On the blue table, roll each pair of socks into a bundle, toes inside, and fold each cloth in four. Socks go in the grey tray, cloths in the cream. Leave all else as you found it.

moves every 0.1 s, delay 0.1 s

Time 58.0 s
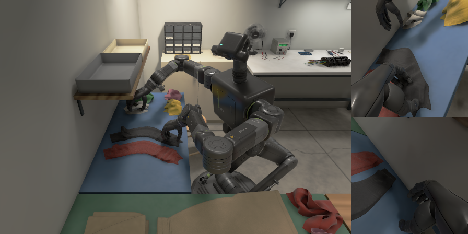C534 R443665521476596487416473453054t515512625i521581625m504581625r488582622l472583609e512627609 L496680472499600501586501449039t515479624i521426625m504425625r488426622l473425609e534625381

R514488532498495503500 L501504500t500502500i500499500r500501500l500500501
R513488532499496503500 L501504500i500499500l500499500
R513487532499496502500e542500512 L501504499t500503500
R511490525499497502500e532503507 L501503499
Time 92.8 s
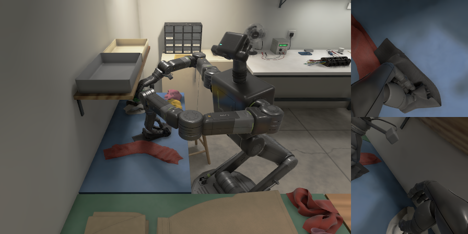C534 R451658541471594481423466446054t515512625i521581625m504581625r488582622l472583609e539626619 L478678490563574525568432528002t513467625i521449626m504449626r487452622l472451610e515625422

L501497499495500514500t502497499i500494500m500493500r500489500l500492500
L501497499494500514500t501495499i500496499m500497499r500493500l500494500
L500497499494500514500t502501499i500490500m500492499r501493499l500493500
L500497499494500514500t501499499i500495499m500497499r500498500
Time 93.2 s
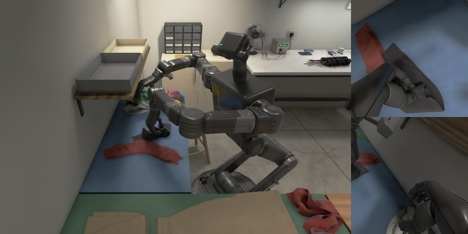C534 R451657541471594481423466446054t515512625i521581625m504581625r488582622l472583609e539626619 L477678490549585520579447532006t514465625i521445626m504444626r487444622l472444610e515621420

L500497499495500514500t501505499i499491499m500492499r500493500l500494500e500499500
L499498499495500514500t501503499i500499499m500498500r500496500e500505499
L499499498495499514500t501509499i500495500m500494500r500492500l501493500
L499498499494499514500i500498501m500497501r500495500l500494500e499503503
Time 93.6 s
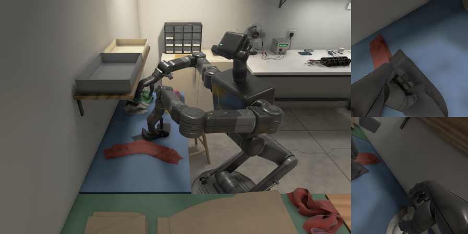C534 R451657541471594481423466447054t515512625i521581625m504581625r488582622l472583609e539626619 L476678489530595512588468535016t515468624i521437625m504437625r487439622l472438610e516619419

L499498499494500514500t500511500i500493501m500493501r500492500l500492500e499509503
L498499499494500514500i500496500m500497500r500496500e499511503
L497498498495500512500t500508500i500495500m500496500r500495500l500495500
L497499498496500509500t500506500i500497500m500497500r500497500l500496500
